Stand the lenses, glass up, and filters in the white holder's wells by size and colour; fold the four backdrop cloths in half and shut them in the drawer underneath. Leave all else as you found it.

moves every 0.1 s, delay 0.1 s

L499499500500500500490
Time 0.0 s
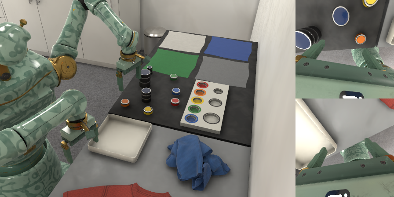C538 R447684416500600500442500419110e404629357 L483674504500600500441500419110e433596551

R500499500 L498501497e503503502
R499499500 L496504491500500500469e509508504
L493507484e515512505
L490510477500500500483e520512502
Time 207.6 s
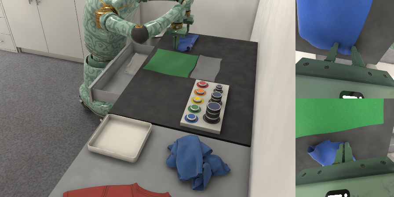C538 R542692628501600500405501531003e492647577 L558692675500600499405500531033e555651747

L500503500501500500503
L500503500501500500494
hold
hold
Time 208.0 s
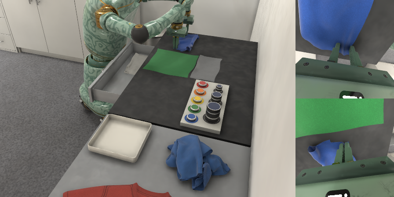C538 R542692628501600500405501531003e492647577 L558692675500600500405500531028e555651746

hold
L500503501500500500490
L500503501500500500490
L500503500500500500504
hold
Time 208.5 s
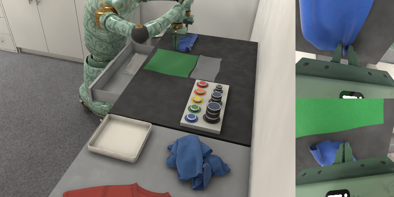C538 R542692628501600500405501531003e492647577 L558692675500600500405500531018e555651746

hold
R500500500 L500500500
hold
hold
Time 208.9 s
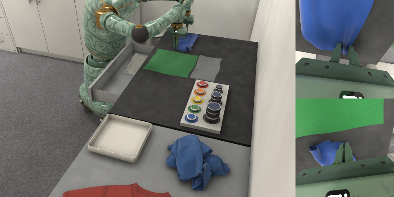C538 R542692628501600500405501531003e492647577 L559692675500600500405500531022e555651746

hold
hold
L500501500500500500493
L500502500500500500490
hold
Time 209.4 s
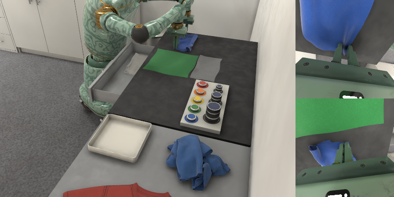C538 R542692628501600500405501531003e492647577 L559692675500600500405500531013e555651746

L499502500500500500494
L499502500500500500494
L499502501500500500495
hold
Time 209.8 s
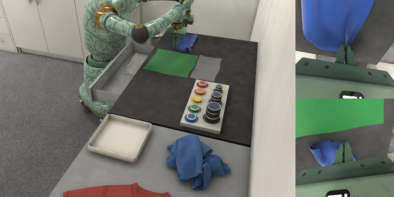C538 R542692628501600500405501531003e492647577 L559692675500600500405500531002e555651746

hold
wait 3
R499495500 L499497501
R499489500 L500491501
R500482500500500500495 L500483501
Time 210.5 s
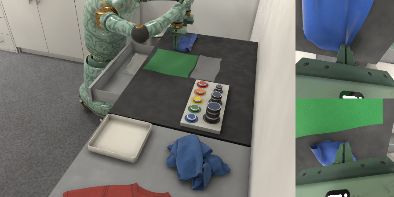C538 R542690628500600500405500531003e492647577 L559692675500600500405500531002e555651746

R500477500 L500478501
R500474499 L500474501
R501472498 L500472501
R501471499 L501471501
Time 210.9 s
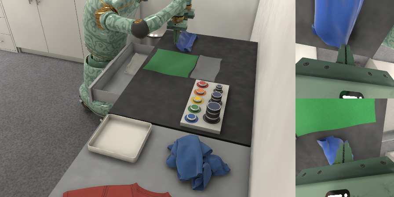C538 R543679628500600500405500531002e492639578 L559680676500600500405500531002e554641746

R501471499 L502471501
R502471498 L503471500
R503471498 L503471499
R503471498 L503471499
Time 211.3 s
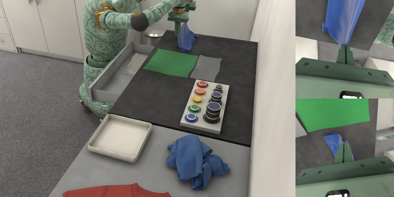C538 R544666627500600500405500531002e491630580 L560667676500600500405500531002e553631745

R503471498 L504471500e495483495
R504471498 L504471500
R505472498 L505472499
R506473497 L507472499
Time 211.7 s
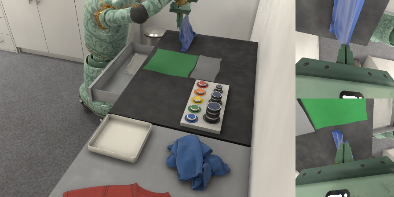C538 R546653626500600500405500531002e491621583 L562655675500600499405500531002e550623743

R508473497499500500500 L509473498
R510474496 L511475497
R511477495 L510482498500499499500e490482493
R508486496e503493509 L505492499e493488499
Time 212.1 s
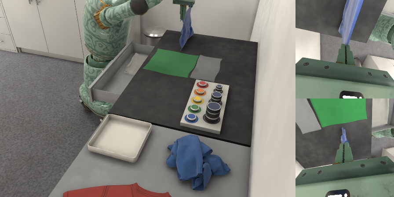C538 R550642625500600500405500531002e491613590 L567645674499600499405500531002e546615739

hold
hold
R499499500
hold
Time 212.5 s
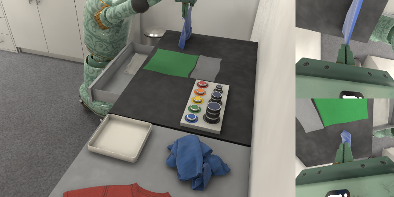C538 R551641624500600500405500531002e492613591 L567644674500600499405500531002e546614739

hold
hold
hold
hold
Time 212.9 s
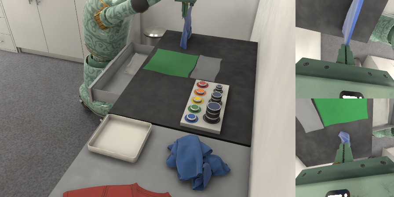C538 R551641624500600500405500531002e492613591 L567644674500600499405500531002e546614739

hold
hold
hold
hold
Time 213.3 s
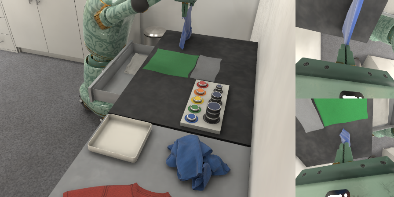C538 R551641624500600500405500531002e492613591 L567644674500600499405500531002e546614739

hold
hold
hold
hold
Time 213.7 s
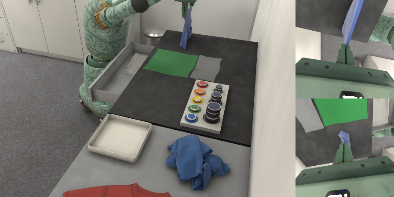C538 R551641624500600500405500531002e492613591 L567644674500600499405500531002e546614739

hold
hold
hold
hold
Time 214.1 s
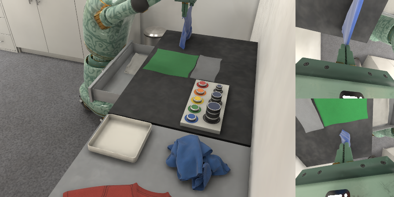C538 R551641624500600500405500531002e492613591 L567644674500600499405500531002e546614739

hold
hold
hold
hold
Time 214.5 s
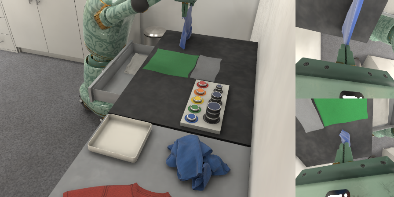C538 R551641624500600500405500531002e492613591 L567644674500600499405500531002e546614739

hold
hold
hold
R501500499499500498500 L501499501500500498500
R503499498499500497500 L503498500499500496500
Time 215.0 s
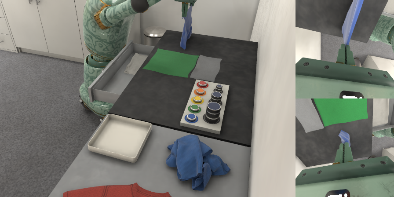C538 R551641624500600500405500531002e492613591 L567644674500600499405500531002e546614739

R505497497498500495500 L506496499498500494500
R506496497498500493500 L508495499498500493500
R507495496497500491500 L509494498498500492500
R508495495497500491500 L509494498498500491500
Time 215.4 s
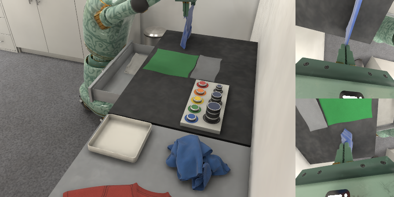C538 R554640623509600497405509530002e491613590 L570642673509600496405510530002e546614739

R509495495497501491500 L510493498497500490500
R509495496496501490500 L511493498497500490500
R509495496496500490500 L511494498497500490500
R510495495497500490500 L512494498497500490500
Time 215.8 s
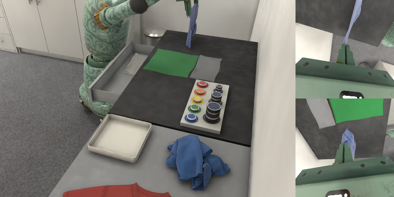C538 R557638622521598493407522530002e491613588 L574640672521598493407522530002e546615740

R513497494497500491500 L515495497498500491500
R517498492497500492500 L518497496498500491500
R519500491497500493500 L521500495498500492500
R520502492498500494500 L522501494498500494500
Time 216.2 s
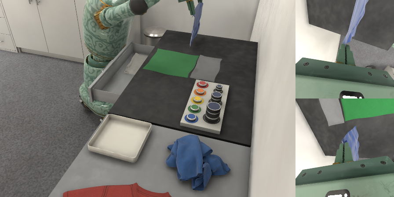C538 R564636619534593489411536529002e491615588 L581638670534593489411536529002e547618739

R519502492498501495500 L520501495499500495500
R516501493498501495500 L516501496499500495500
R511501495 L513501497499499496500
R508501496499500497500 L509501498499499497500
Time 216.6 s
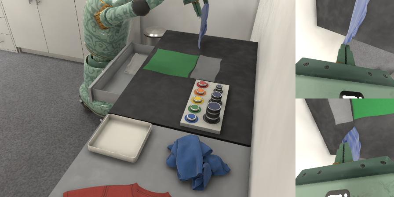C538 R572637617540591487414542528002e493616589 L589638667539591487414542529002e548620736

R504501497 L505500500
hold
R499499499 L500499502500500499500
hold
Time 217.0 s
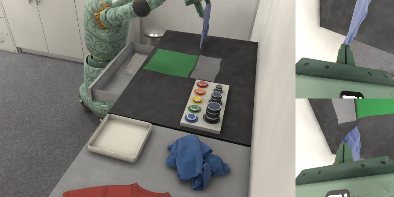C538 R574637616542590487415544528002e494617589 L591639666541590486414544528002e548621735

hold
hold
hold
hold
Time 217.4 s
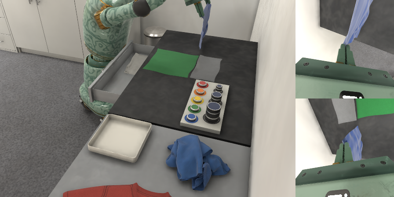C538 R574637616542590487415544528002e494617589 L591639666542590486415544528002e548621736

hold
hold
hold
hold
